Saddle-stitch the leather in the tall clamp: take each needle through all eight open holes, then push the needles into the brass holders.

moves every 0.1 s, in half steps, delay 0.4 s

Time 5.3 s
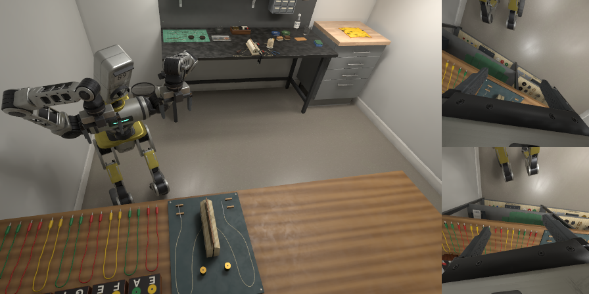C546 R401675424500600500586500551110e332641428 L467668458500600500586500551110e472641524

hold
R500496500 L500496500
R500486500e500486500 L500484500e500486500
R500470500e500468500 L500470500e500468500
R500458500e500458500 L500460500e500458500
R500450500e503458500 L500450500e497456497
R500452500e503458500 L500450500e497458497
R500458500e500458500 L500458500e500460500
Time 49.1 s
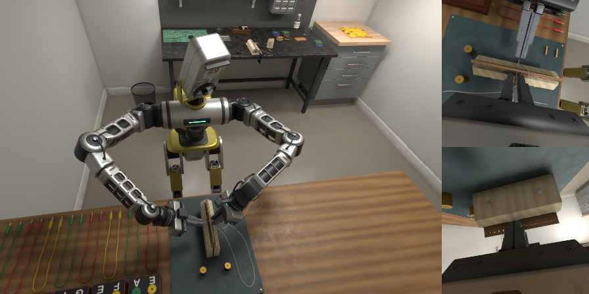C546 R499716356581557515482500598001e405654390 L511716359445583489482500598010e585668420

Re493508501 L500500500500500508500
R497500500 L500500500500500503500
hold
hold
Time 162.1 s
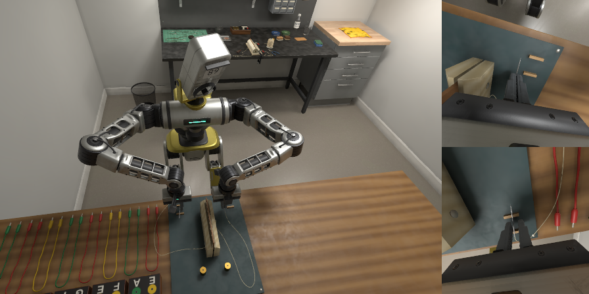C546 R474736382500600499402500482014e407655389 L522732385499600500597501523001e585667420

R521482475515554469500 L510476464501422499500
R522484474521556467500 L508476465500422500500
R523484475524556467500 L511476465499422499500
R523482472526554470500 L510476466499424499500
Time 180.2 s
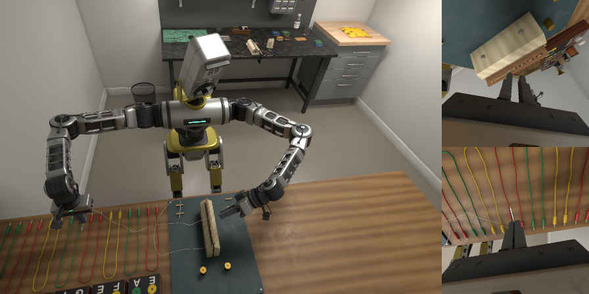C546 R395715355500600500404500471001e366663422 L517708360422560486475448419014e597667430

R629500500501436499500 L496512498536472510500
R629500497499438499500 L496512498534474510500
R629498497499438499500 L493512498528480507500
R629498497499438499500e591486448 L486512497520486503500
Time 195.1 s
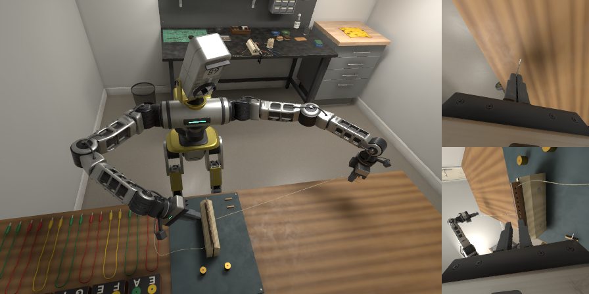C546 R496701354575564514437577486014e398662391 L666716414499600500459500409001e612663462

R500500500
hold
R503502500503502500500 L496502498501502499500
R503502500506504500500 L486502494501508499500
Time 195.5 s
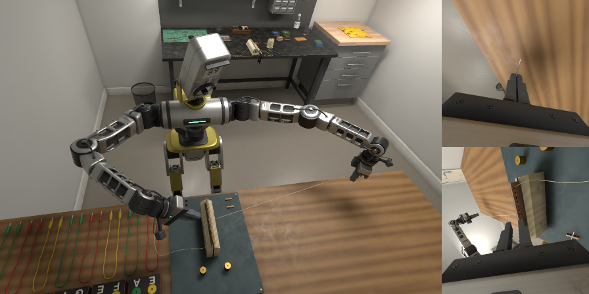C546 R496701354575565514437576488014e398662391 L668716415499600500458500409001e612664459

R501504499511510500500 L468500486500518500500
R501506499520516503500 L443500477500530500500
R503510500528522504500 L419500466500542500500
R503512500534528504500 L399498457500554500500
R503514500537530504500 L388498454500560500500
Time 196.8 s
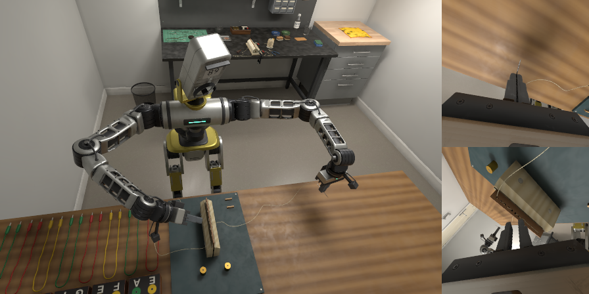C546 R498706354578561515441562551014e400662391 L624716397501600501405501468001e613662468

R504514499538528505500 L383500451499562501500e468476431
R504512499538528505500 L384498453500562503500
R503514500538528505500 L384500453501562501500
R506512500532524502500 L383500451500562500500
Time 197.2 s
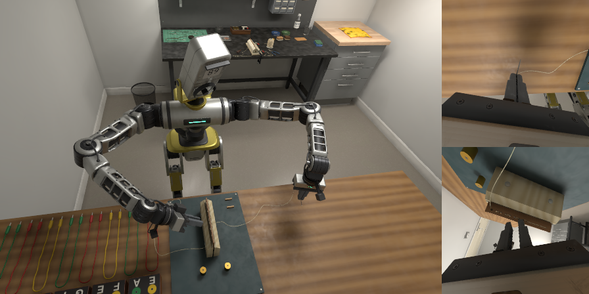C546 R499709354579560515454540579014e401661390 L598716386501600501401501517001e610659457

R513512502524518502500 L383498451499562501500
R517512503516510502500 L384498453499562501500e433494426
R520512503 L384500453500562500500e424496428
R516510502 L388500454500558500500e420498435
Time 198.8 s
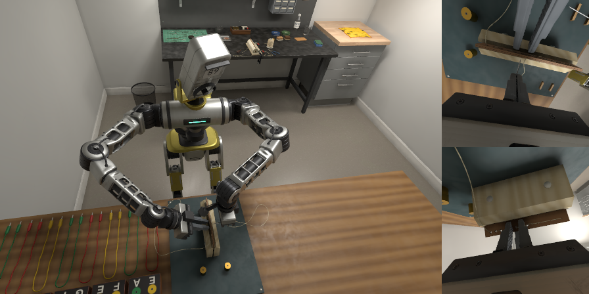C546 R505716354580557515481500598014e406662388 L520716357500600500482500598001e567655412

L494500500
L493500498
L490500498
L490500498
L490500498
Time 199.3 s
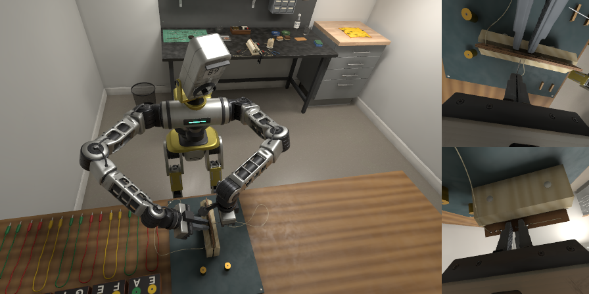C546 R505716354580557515481500598014e406662388 L520716357500600500482500598001e567655412

L490500498
L489500497
L489500497
L490500498
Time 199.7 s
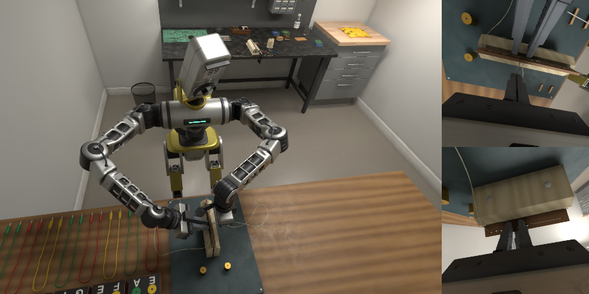C546 R505716354581557515481500598014e406662388 L518716357500600500482500598001e565655411

L490500498
L490500498
L490500498
L490500498
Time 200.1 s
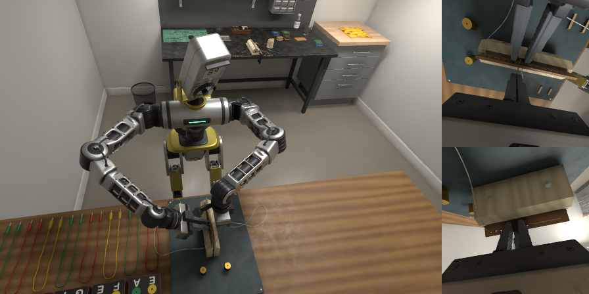C546 R505716354581557515481500598014e406662388 L515716356500600500482500598001e563655410

L490500498
L492500500
L494500500
hold
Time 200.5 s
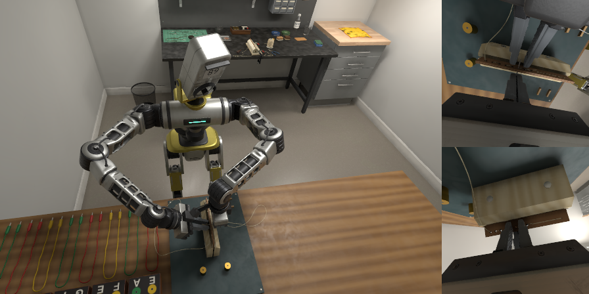C546 R505716354580557515481500598014e406662388 L513716356500600500482500598001e561655410

hold
hold
R500500500500500500486
hold
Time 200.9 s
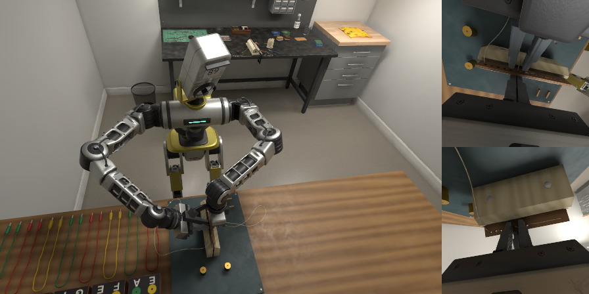C546 R505716354580557515481500598014e406662388 L512716356500600500482500598001e560655409

hold
hold
hold
hold
L500500500500500500510
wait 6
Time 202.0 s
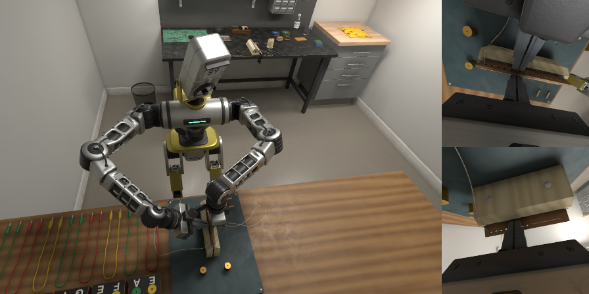C546 R505716354580557515481500598001e406662388 L512716356500600500481500598001e560656409

hold
L500500500500500503500
R497500500 L500500500498500507500
R493500498 L500500500497500514500
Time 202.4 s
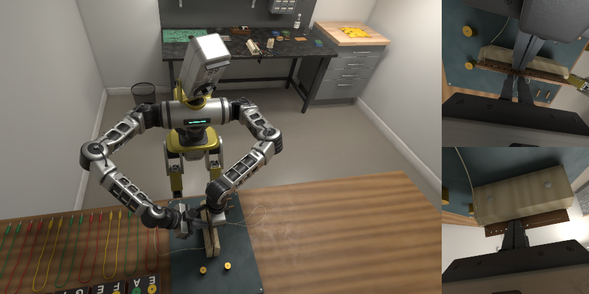C546 R505716354580557515481500598001e406662388 L512716356500600500481500598010e560655409

R490500498 L500500500496500523500
R487500498e493494504 L500500500495500532500
R489500500 L501500499492500541500
R490500498 L500500500491500546500
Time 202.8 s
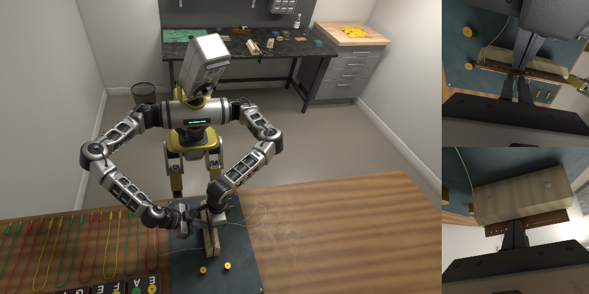C546 R505716354581557515481500598001e406662388 L512716356498600499482500598010e561656410

R490500498 L497500500491500549500
R489500497 L497500500491500549500
R489500497 L499500499490500548500
R489500497 L499500499492500544500
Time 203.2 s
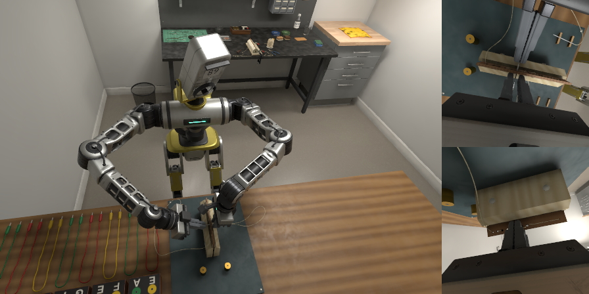C546 R502716354581557515482500598001e404661388 L512716356475597495481500598010e573660413

R489500500 L499500501493500537500
R489500500 L499498501495500527500
R493500498 L500500500497500517500
R496500498
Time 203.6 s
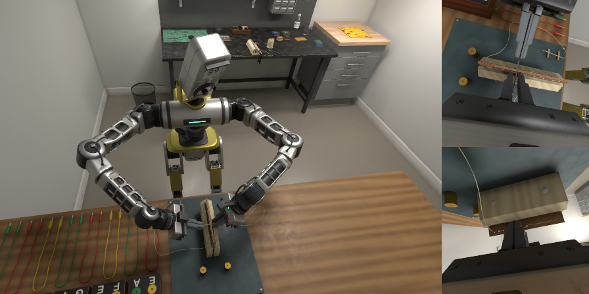C546 R499716353581557515481500598001e403662389 L511716355438578488481500598010e588675422

L499500499500500503500
hold
L500500500
hold
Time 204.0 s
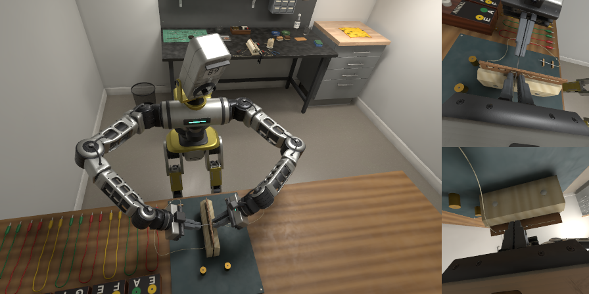C546 R498716353580557515481500598001e402662390 L511716356426566486481500598010e591680424

L500500500500500500489
hold
hold
hold
hold
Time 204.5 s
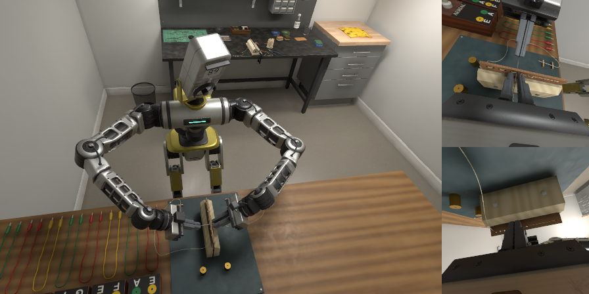C546 R497716353580557515481500598001e401662390 L511716356425565486481500598010e591681424

hold
R500500500500500500510
hold
hold
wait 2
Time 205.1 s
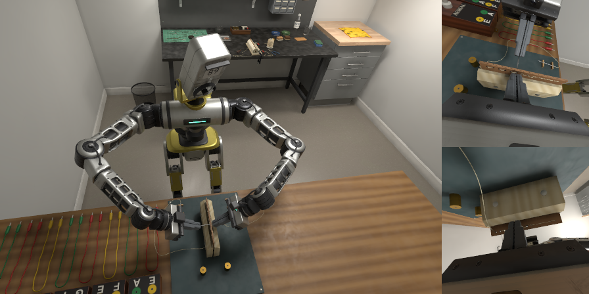C546 R497716353580557515482500598001e401662390 L511716356425564486482500598001e591681424

hold
R500500500500500503500
R500500500498500507500
R504500502495500515500
R508502503495500527500
R510502502493500537500
R510500502492500544500e566432501
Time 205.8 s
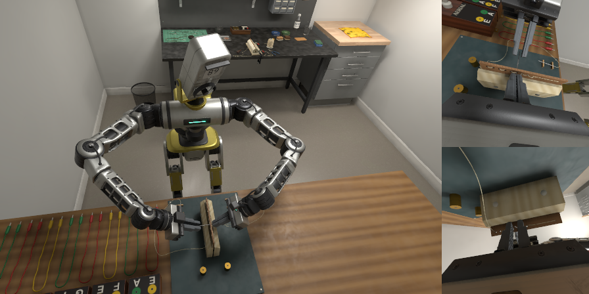C546 R497716353580558515482500598011e402661390 L511716355425565486481500598001e591681424

R511500503490500551500e575442501
R513500502490500553500e581458501
R514500500490500553500e588468503
R514500500488500552500e593476506
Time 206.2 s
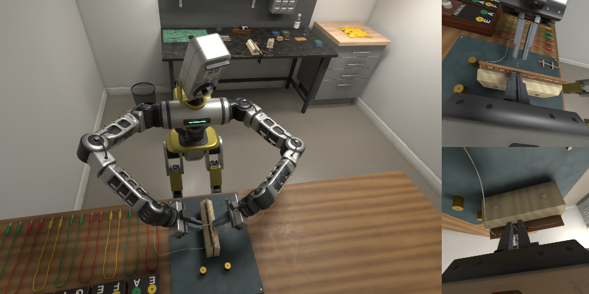C546 R499716353568572513481500598011e409652389 L511716355425565486481500598001e591681424

R513498502490500548500e586488507
R510500502493502539500e576496508
R507502502495502530500e561498509
R506500500497500520500
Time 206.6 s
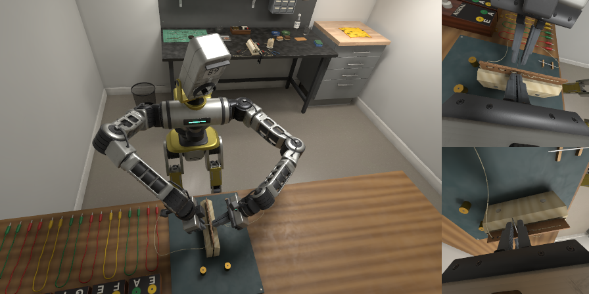C546 R501716354534594507481500598011e426642389 L511716355425565486481500598001e591681424

R504500502498498510500
hold
R500500500500500500500
hold
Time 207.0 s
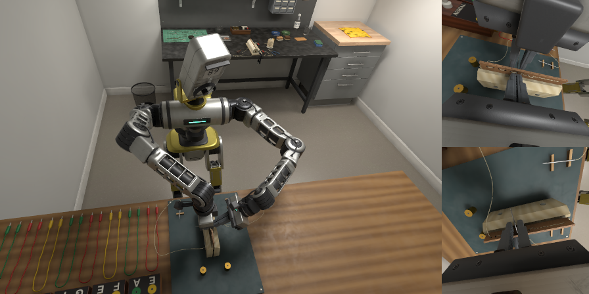C546 R504716354505600501482500598011e443640391 L511716355425565486481500598001e591681424

hold
hold
R500500500500500500489
hold
hold
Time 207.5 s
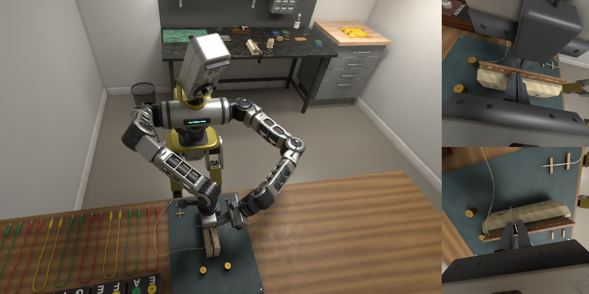C546 R504716354500600500482500598011e446640392 L511716356425565486481500598001e591681424

hold
hold
hold
L500500500500500500513
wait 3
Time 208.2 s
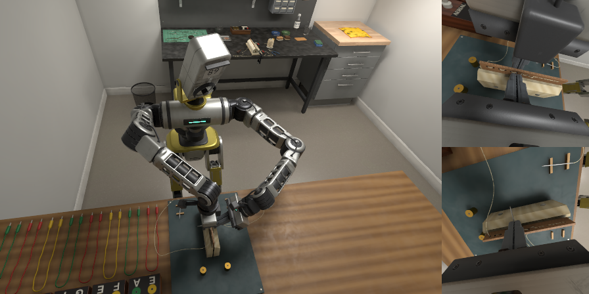C546 R504716354500600500482500598001e446640392 L511716355425565486481500598001e591681424

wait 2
R494500500
R480500497
R461500493e462498495 L501498501
R444500490e442502491 L504496502
R427500489500498500500e428500494 L507492502
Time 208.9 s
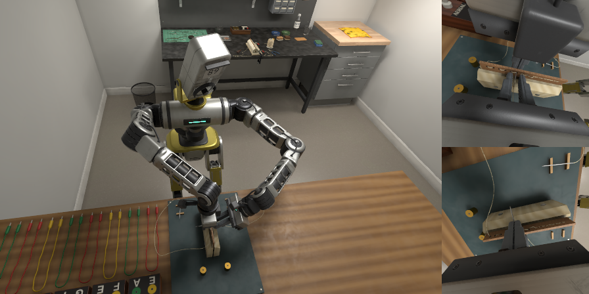C546 R504716354500600500482500598001e446640392 L511716355425565486481500598014e591681424

R408500490500494500500e412502497 L513486502
R391500492500490500500e397504504 L517484503504498502500
R378500496500486500500e386512511 L514484503510492502500
R371498497500484500500e382520518 L510484502517484503500
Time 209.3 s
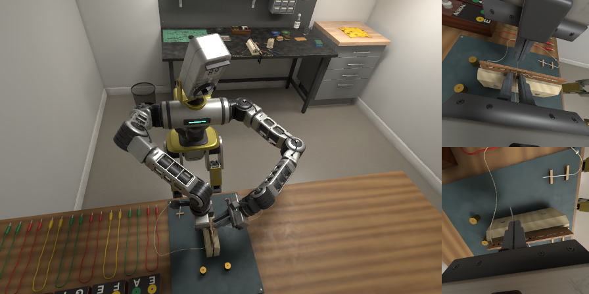C546 R496716353500600500482500598001e438640391 L511715356425565486481500598014e591680425

R370500499501484501500e389522528 L506488500525478504500
R371500497501484501500e394532533 L504490499530476505500
R371500497500484500500e401534541 L504490499532474505500
R370502499500486500500e411530548 L506488500534472507500
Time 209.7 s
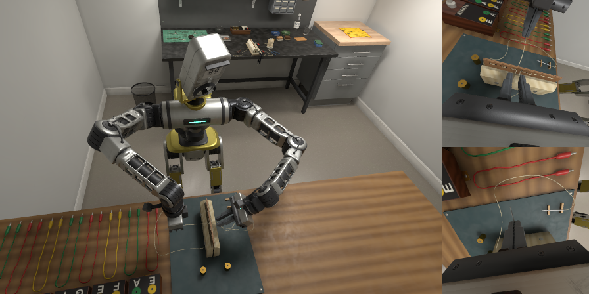C546 R473716351500600500474500597001e416641391 L515712356425564486479496598014e593679426

R370500499500484503500e418540550 L506490500534470507500
R371500497500484503500 L507490499534470507500
R370500496501484501500 L504488499534472507500
R370500499500484500500 L506490500532472505500
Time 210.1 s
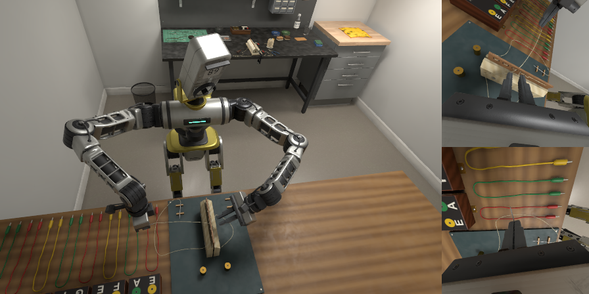C546 R444716351501600500463500593001e392648399 L516710356425565486462475589014e593676426

R370500499500484500500 L506490500532472505500
R371500497501484501500 L504488499534472507500e501480504
R373500496500484503500e476516533 L504488499534472507500
R371500497499484501500e481512529 L504490499534472507500
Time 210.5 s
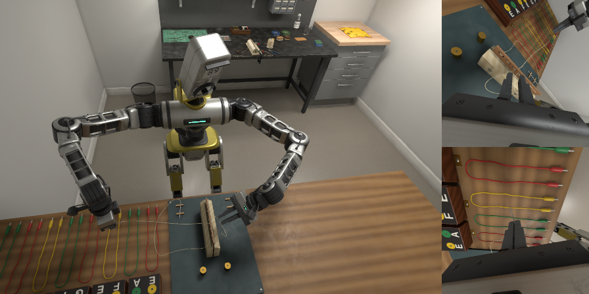C546 R415716350500600500452500588001e376656411 L517707356425564486446452569014e593673427

R370498499499484501500e487516515 L506490500532472505500
R373500499501484501500 L506490500532472505500
R376500496500484500500 L504488499531472507500
R390500497499486501500 L504490499531474507500
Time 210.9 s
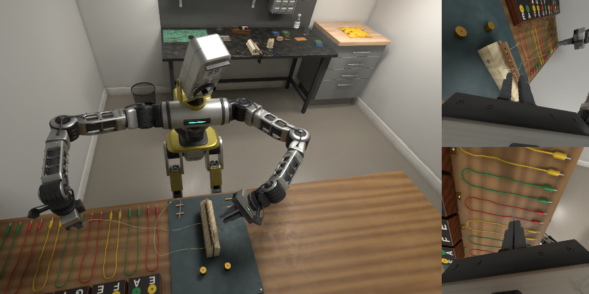C546 R387716350500600500441500581001e368661420 L518705356425565486436435541014e594669427

R410500497500490503500 L504492499527478505500
R434500497500494503500 L503494500520484503500
R458498496 L503496500510490502500
R477498496 L500498500504496502500
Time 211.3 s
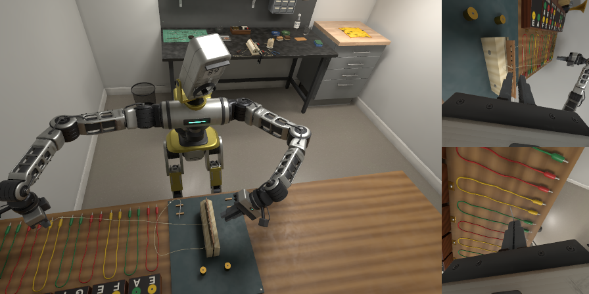C546 R358716350501600500432500574001e367664422 L519702356425564486434425509014e594666428

R490500498 L500500500
hold
hold
hold
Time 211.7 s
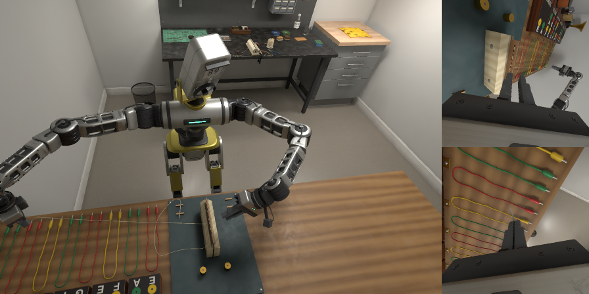C546 R343716350500600500429500570001e369664417 L520701356425564486437423489014e594664428

R510500499500494500500 L500500500504496502500
R524500499500486500500 L499502499510492502500
R548500499500476500500 L497506500517486503500
R572500498500464500500 L497508500522480506500
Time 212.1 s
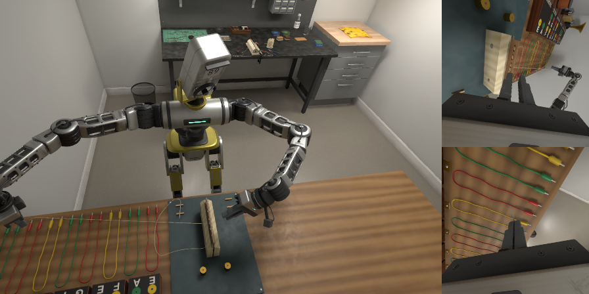C546 R342716350500600500429500570001e370664416 L520701356424564486437423489014e594664428

R596498497500452500500 L499512499529476508500
R612498499500442500500 L497514497535472508500
R622498498500438500500e500492503 L494514497536470510500
R625500498500436497500e507486490 L497512497536468510500
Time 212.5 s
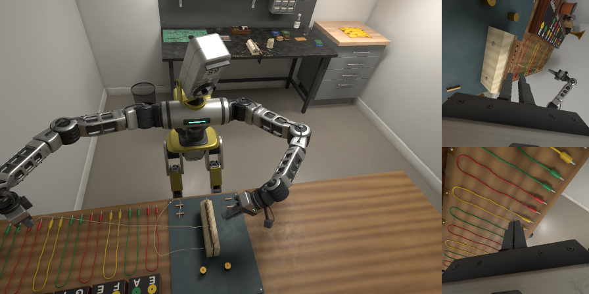C546 R349716350500600500420500560001e368664419 L519702356424564486440424476014e594664428

R626500497500436497500 L497514497536468510500
R625500498501438499500 L496514498536470510500
R625498498500438500500 L496512498538472511500
R626498500500436500500 L497512497538470511500
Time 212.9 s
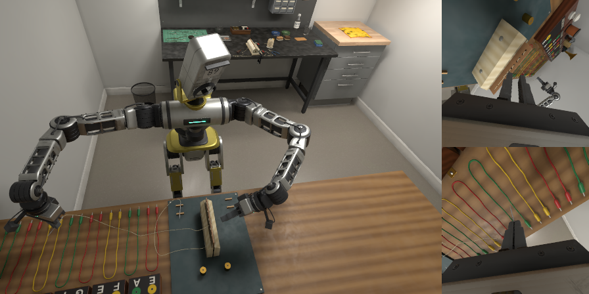C546 R377716349500600500401500513001e367663421 L519705355423562486456432441014e593664427

R625500498501436499500 L497514497538470508500
R625500498500436497500e547478451 L496514498538472508500
R625500498500438497500e554476449 L497514497538472511500
R625498498500438500500e561482448 L497514497538470511500
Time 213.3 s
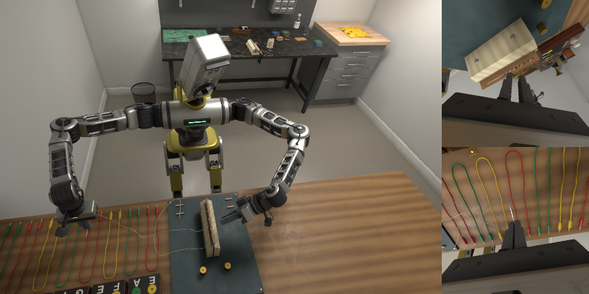C546 R402715349499600500404499471001e371661416 L518707354421560486475448419014e593664427

R623500497500436500500e570484448 L497514497536472510500
R623500497500436497500 L496512498535474508500
R623498500500438497500 L492510497528480507500
R623500500499438499500 L486512497518486505500
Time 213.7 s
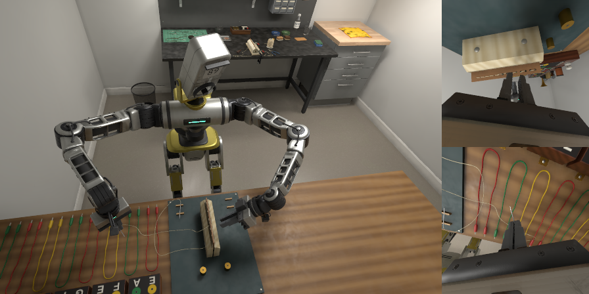C546 R429715348500600500429500430001e381656405 L517711354420558485498473404014e592664426

R623500497500438500500 L483512497510492502500
R622498498500440500500 L482510498504498502500
R612500502499450499500 L483508497
R597502504499462499500 L489506497
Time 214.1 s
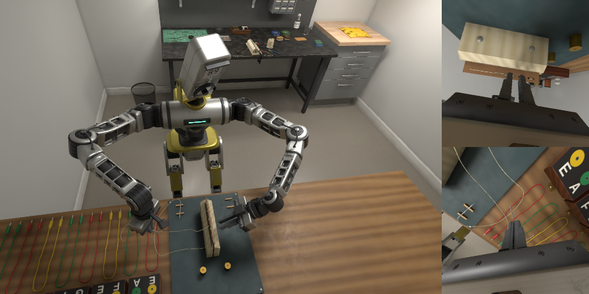C546 R457715348500600500471500404001e398654393 L516713353419557485516497401014e591664425

R579502505499478499500 L494504500
R562502508e554498496
R545502507e540498498
R530502505500500500500e530498500 L500500500
